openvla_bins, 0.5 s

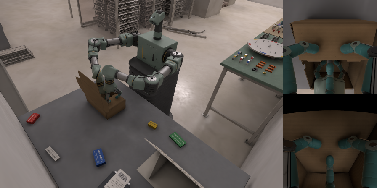R -285 58 1369, 9 83 55, 96 -21 17, 39, tips 0 -28 133, 24 14 132, -24 14 133. L -213 35 1260, -3 76 65, -25 62 -74, 50, tips 0 33 133, 29 -17 133, -28 -16 133. Base. Camera 976, 5 -74 -67

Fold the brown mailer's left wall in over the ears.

128 128 128 128 128 128 96 128 128 128 129 129 128 128 128 128 164 121 104 151 91 179 85 128 127 127 128 128 128 128 128 128 128 128 128
